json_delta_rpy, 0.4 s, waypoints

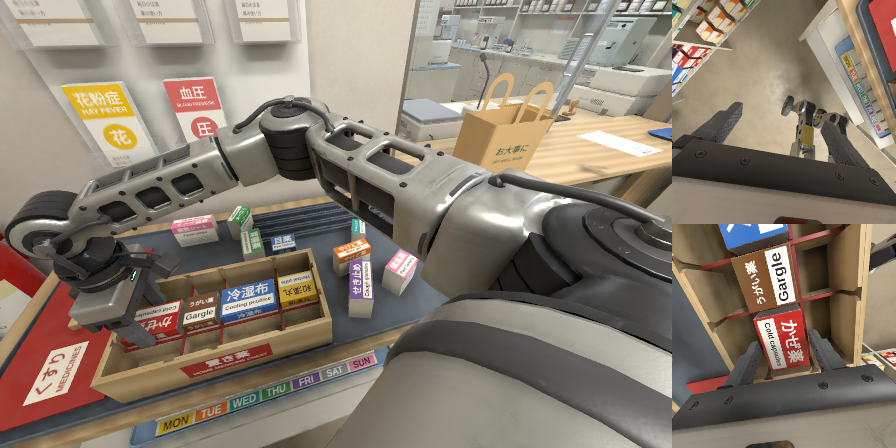R 465 4 79, 0 -1 -100, -87 49 0, 66. L 289 350 196, 0 0 -100, 17 -99 0, 110. Base. Head -46 41. Camera 99 -61 466, 53 -55 -65, -72 -69 0

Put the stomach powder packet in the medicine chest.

{"right": {"position": {"x": 9.4, "y": -41.4, "z": 37.7}, "rotation": {"roll": 0.0, "pitch": -0.1, "yaw": 0.8}, "grip": 0.71}, "left": {"position": {"x": 0.1, "y": -0.2, "z": 0.2}}}
